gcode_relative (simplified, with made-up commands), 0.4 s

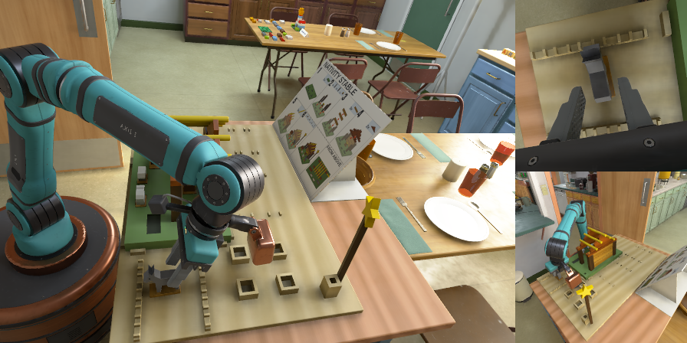R 638 -426 990, -39 -12 -91, -30 95 0, 38. Base. Camera 735 -804 1530, 5 80 -60, 99 4 14

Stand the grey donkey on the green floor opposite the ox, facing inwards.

G91 G1 X-2.9 Y-0.7 Z-5.7
